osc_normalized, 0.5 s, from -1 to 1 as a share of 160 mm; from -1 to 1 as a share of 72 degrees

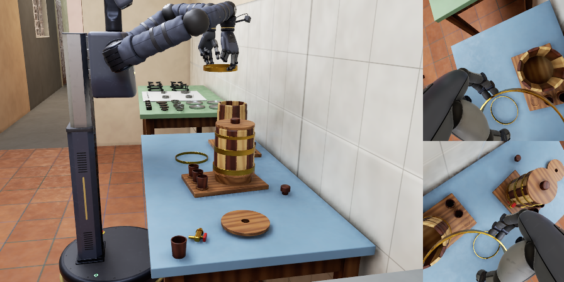R 530 -103 438, -14 54 -83, 21 -81 -55, 57, tips 15 11 124, 24 82 125, 7 83 126, -10 40 66, -21 39 60. L 500 7 440, 15 -52 -84, 22 -81 54, 56, tips 15 -11 124, 24 -82 125, 6 -83 125, -10 -40 66, -21 -39 60. Base. Camera 77 -1746 559, 22 94 -27, 97 -23 2

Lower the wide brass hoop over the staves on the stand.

[0.002, 0.009, 0.002, 0.000, 0.000, 0.000, 0.13, 0.000, 0.000, 0.000, 0.000, 0.006, 0.003, -0.007, -0.006, -0.005, 0.000, 0.000, 0.000, 0.000, 0.000, 0.000, 0.003, 0.010, -0.002, 0.000, 0.000, 0.000, 0.14, 0.000, 0.000, 0.000, 0.000, 0.000, 0.000, 0.003, 0.008, -0.001, 0.000, 0.000, 0.000, 0.000, 0.000, 0.000, 0.000, 0.000, 0.121]
